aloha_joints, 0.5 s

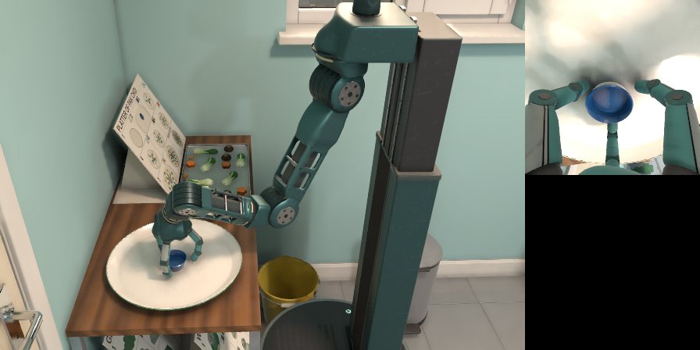R joints -26 21 100 -38 -102 -124, 487 123 23, 0 0 -100, -71 70 0, 78, tips 0 -48 153, 40 23 152, -41 24 152. Torso joints 601. Base. Camera 300 1148 935, -3 -84 -54, -100 3 1
[-0.451, 0.365, 1.745, -0.666, -1.784, -2.171, 0.53, 0.000, -0.048, 0.153, 0.040, 0.023, 0.152, -0.041, 0.024, 0.152, 0.601, 0.000, 0.000, 0.000]

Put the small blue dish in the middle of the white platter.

[-0.420, 0.366, 1.857, -0.686, -1.866, -2.234, 0.53, 0.000, -0.048, 0.153, 0.041, 0.023, 0.152, -0.040, 0.024, 0.153, 0.601, 0.000, 0.000, 0.000]
